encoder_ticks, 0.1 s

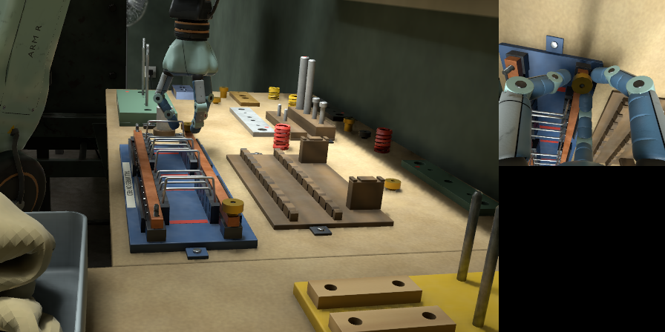R joints -51 -4 108 -12 67 74, 287 278 56, 0 0 -100, 94 -33 0, 30, tips 0 -24 146, 21 9 146, -15 15 145. Torso joints 21. Base. Camera 131 -752 304, 25 92 -30, 97 -24 7
1472,2005,3272,1915,2816,2886,30,0,-24,146,21,9,146,-15,15,145,21,0,0,2048

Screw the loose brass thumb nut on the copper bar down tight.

1471,2005,3272,1915,2816,2888,37,0,-27,146,23,13,146,-23,14,147,21,0,0,2048
